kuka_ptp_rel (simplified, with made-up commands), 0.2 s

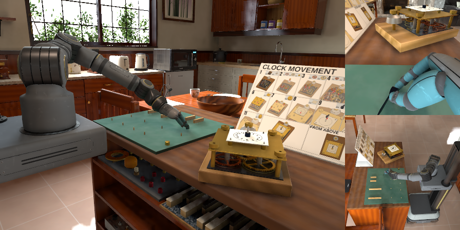R joints -64 76 -62 105 14 30 145, 524 -59 31, 62 -26 -74, -38 -93 0, 1, tips 13 30 104, 13 50 106, 5 37 56. Torso joints 594. Base. Camera -142 -713 323, 65 71 -26, 74 -67 1

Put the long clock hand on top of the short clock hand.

PTP_REL {A1 3.62, A2 -6.22, A3 1.54, A4 -0.63, A5 -4.12, A6 1.21, A7 -10.61}
GRIP(0.0)
